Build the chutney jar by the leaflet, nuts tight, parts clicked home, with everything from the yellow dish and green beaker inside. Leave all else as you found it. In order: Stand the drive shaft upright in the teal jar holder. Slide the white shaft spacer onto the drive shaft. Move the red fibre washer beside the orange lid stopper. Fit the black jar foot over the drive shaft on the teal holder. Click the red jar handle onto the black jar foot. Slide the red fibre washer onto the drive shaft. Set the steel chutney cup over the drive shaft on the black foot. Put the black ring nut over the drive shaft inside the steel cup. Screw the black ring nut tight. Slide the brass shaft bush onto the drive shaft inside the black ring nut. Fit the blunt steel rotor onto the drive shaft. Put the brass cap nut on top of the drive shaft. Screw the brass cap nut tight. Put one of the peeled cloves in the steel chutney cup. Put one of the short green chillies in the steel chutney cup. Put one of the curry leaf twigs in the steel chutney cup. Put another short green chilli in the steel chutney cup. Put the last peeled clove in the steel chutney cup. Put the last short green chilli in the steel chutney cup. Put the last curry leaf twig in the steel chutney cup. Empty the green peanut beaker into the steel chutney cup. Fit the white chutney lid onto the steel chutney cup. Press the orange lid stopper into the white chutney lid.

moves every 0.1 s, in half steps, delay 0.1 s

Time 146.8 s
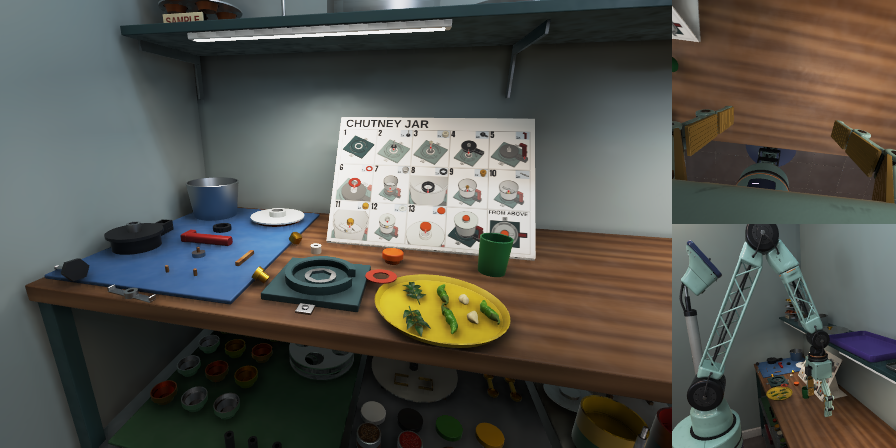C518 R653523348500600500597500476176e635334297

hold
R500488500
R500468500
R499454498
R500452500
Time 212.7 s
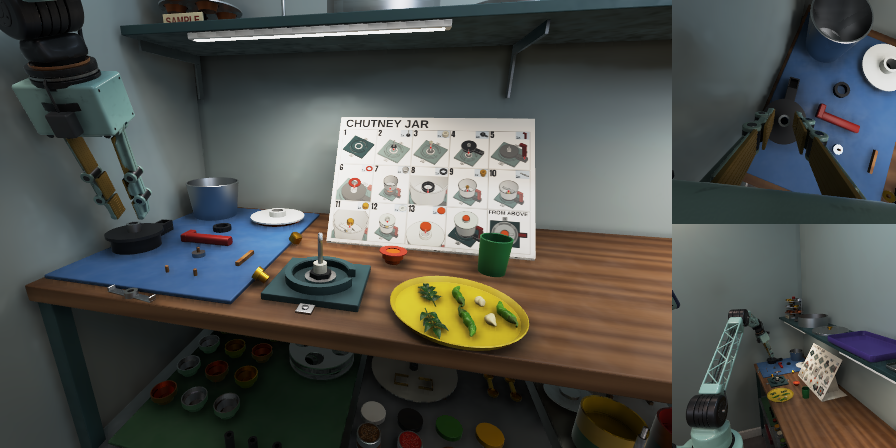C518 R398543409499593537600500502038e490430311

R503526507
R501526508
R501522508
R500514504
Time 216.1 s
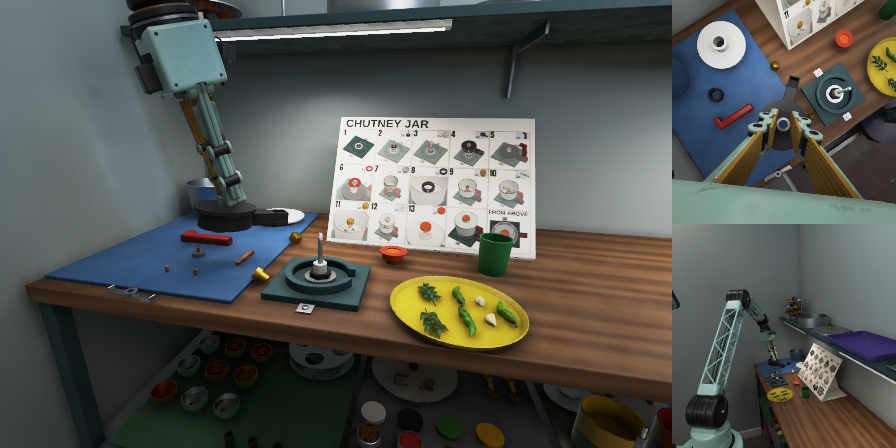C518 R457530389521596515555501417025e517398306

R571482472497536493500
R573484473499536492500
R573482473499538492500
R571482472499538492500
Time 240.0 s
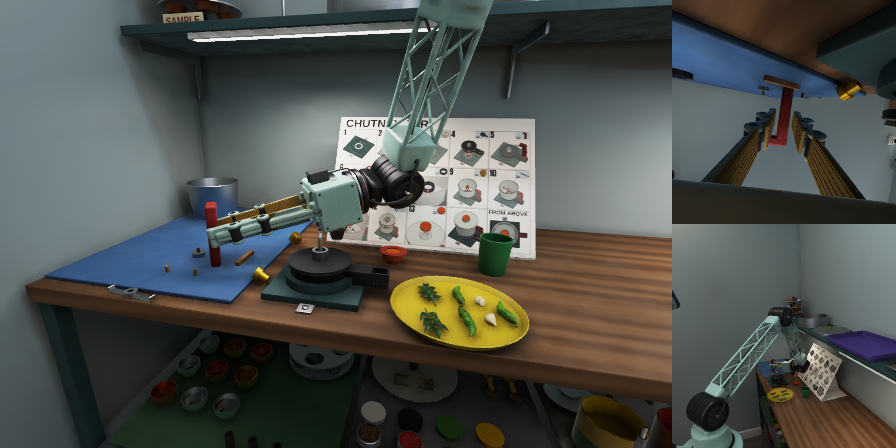C518 R451549389406522473528501404034e552427358

hold
hold
hold
hold
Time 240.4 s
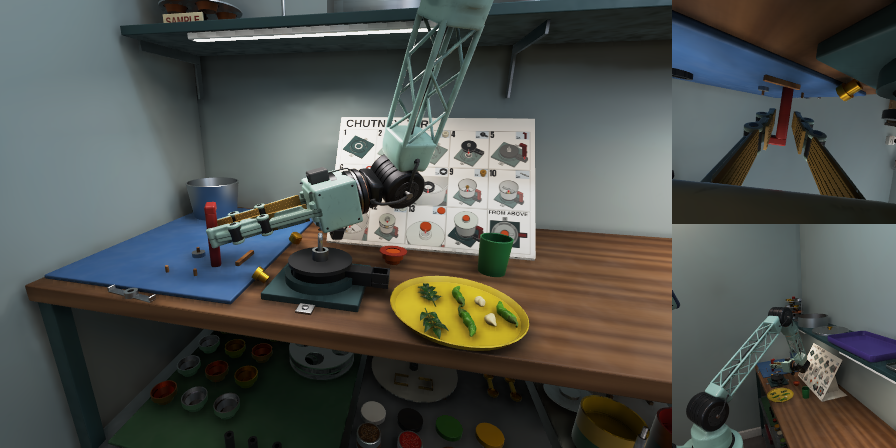C518 R451549389406522473528501404034e552427358

hold
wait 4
R510498502
R520496507
R531486511
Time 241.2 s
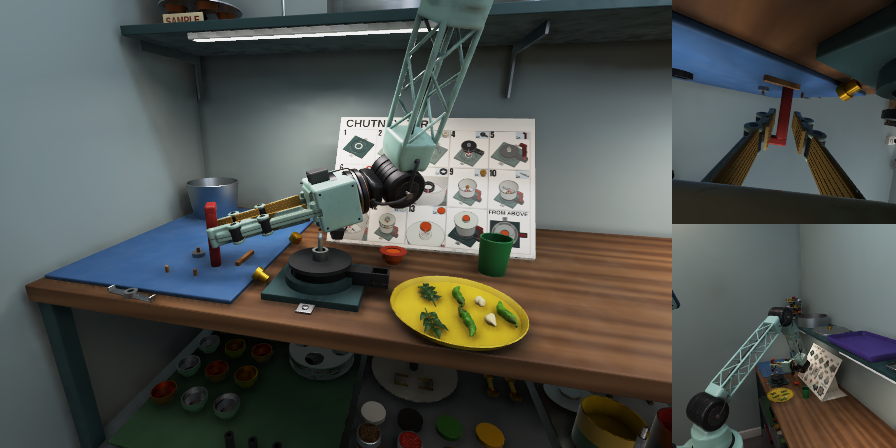C518 R452549390406522473528501404034e553427358

R534476509499498498496
R525458503505498496500
R508448499511496495500
R497454488522494491500
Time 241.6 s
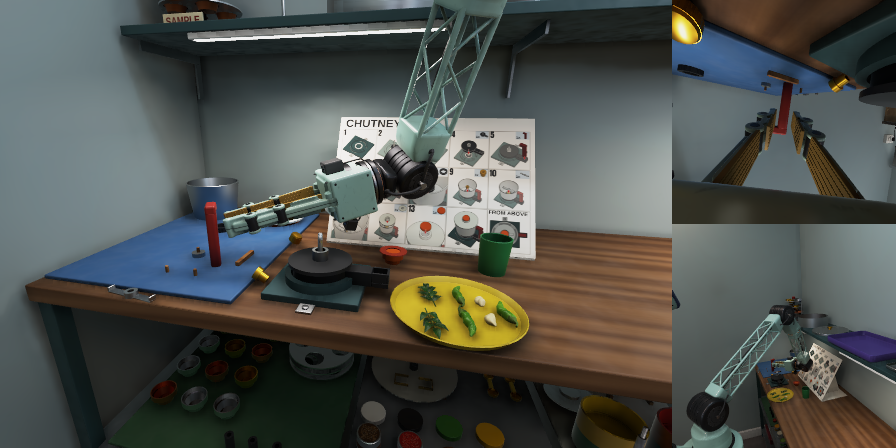C518 R458542391407524473528502404030e558419355

R496470486529494488500
R497474482533492486500
R496480484534492483500
R495478483534492483500
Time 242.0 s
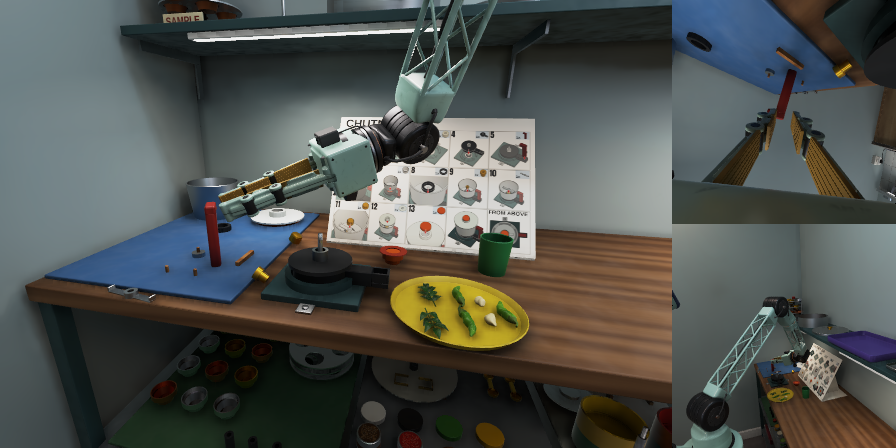C518 R457535388411538475534520408030e558406343

R495478483534490483500
R497480484532490482500
R497478484532488482500
R497478484532488482500
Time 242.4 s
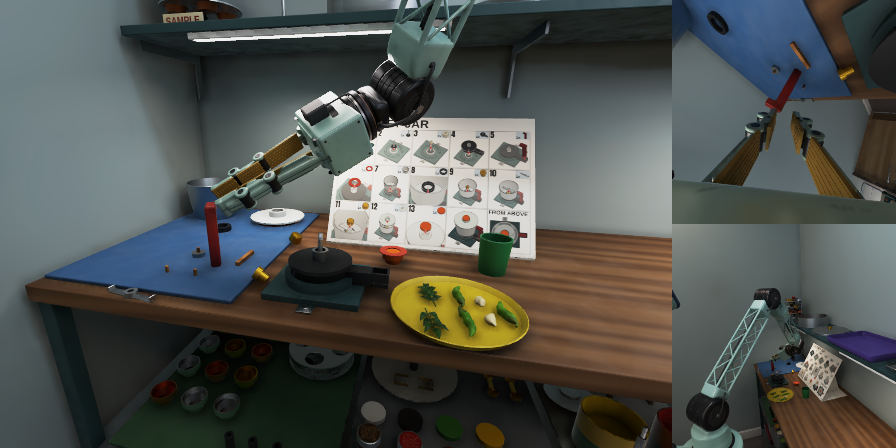C518 R457531385416551480542536417030e558396334

R496478484531488480500
R493480483531486480500
R493482483531484480500
R489486483529484481500
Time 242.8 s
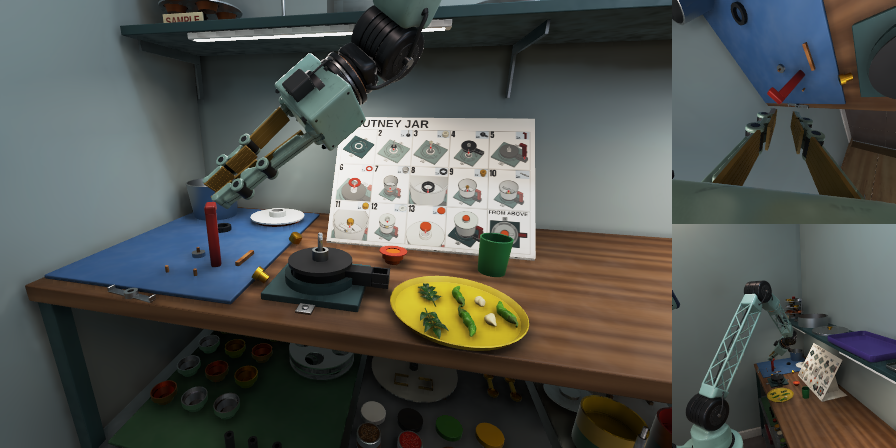C518 R456527382426565486555548431030e557386321

R487488484528484479500
R485494485526484480500
R482496484526482480500
R480498484526482478500
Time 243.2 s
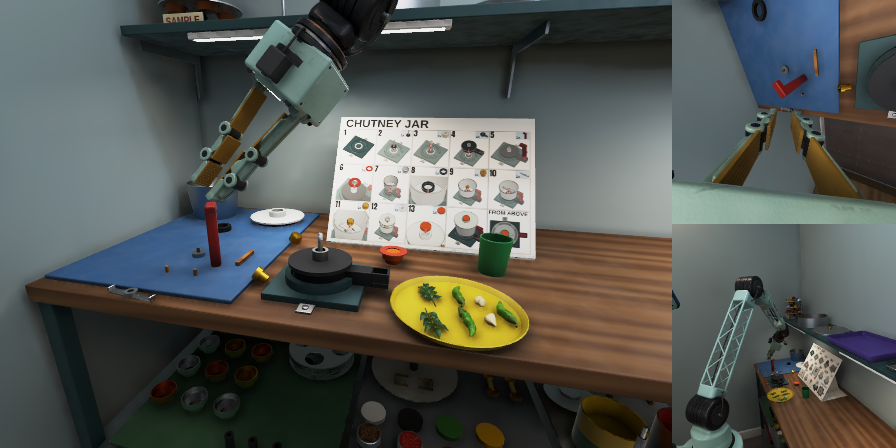C518 R453524378437577492569552450030e553380310

R478500483526480478500
R479502485526480478500
R480500489526480478500
R486498493523480477500
